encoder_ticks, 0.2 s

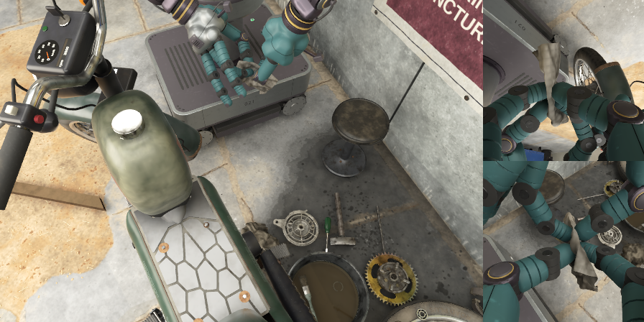R joints -15 100 25 111 -37 0 11, 46 388 563, -59 49 -64, 64 77 0, 0, tips 0 3 221, 37 149 218, 0 29 231, -37 149 218. L joints 93 47 -11 134 -88 -27 -147, 38 439 561, 31 -26 -91, 65 76 0, 0, tips 0 -3 221, 37 -164 206, 0 -30 227, -37 -164 206. Torso joints 12. Camera 367 1139 1347, -17 -47 -86, -92 39 -3
1877,3188,2329,3310,1626,2051,2178,0,0,3,221,37,149,218,0,29,231,-37,149,218,3109,2586,1917,3572,1048,1740,376,0,0,-3,221,37,-164,206,0,-30,227,-37,-164,206,12

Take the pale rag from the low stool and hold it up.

1877,3188,2329,3310,1626,2051,2177,0,0,10,217,37,148,218,0,16,227,-37,149,218,3109,2586,1917,3572,1048,1740,376,0,0,-10,218,37,-164,206,0,-20,224,-37,-164,206,12
